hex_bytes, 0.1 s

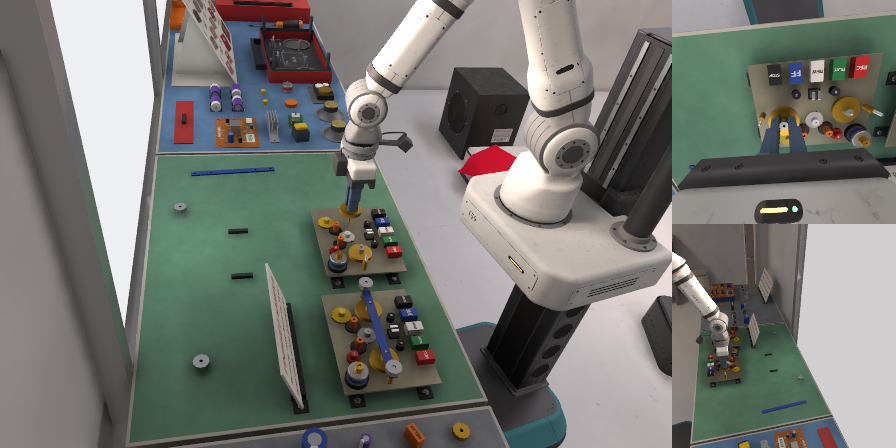R 101 654 875, 1 100 -1, 20 -1 -98, 11. Base. Camera 730, 7 63 77, 99 -10 0

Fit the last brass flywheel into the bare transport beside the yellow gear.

8007FF821800800800FFE800800800
